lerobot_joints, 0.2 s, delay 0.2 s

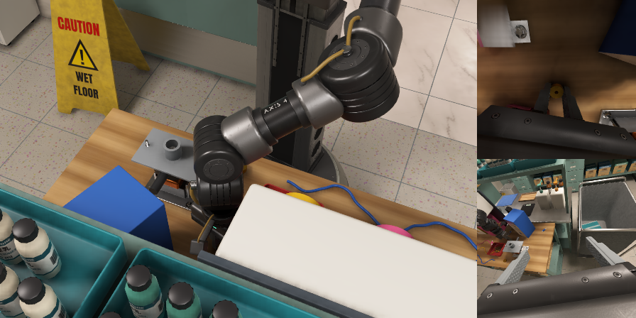R joints 20 106 12 138 -50 6 -51, 443 -373 428, 74 34 -58, 42 -91 -1, 110. L joints 88 20 -115 72 -65 6 -43, 600 222 16, 0 1 -100, -11 -99 -1, 23. Torso joints 798. Camera 1029 536 972, -51 -33 -79, -54 84 -1
{"right_j1.pos": 19.8, "right_j2.pos": 105.9, "right_j3.pos": 12.0, "right_j4.pos": 138.3, "right_j5.pos": -50.0, "right_j6.pos": 6.2, "right_j7.pos": -51.5, "right_grip.pos": 100, "left_j1.pos": 88.0, "left_j2.pos": 19.6, "left_j3.pos": -115.4, "left_j4.pos": 71.6, "left_j5.pos": -64.7, "left_j6.pos": 5.9, "left_j7.pos": -42.6, "left_grip.pos": 21, "t1.pos": 798.4}

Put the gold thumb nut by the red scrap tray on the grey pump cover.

{"right_j1.pos": 20.2, "right_j2.pos": 105.8, "right_j3.pos": 11.9, "right_j4.pos": 138.4, "right_j5.pos": -50.2, "right_j6.pos": 6.2, "right_j7.pos": -51.5, "right_grip.pos": 100, "left_j1.pos": 90.2, "left_j2.pos": 20.4, "left_j3.pos": -114.0, "left_j4.pos": 74.3, "left_j5.pos": -67.1, "left_j6.pos": 6.2, "left_j7.pos": -39.7, "left_grip.pos": 12, "t1.pos": 798.5}
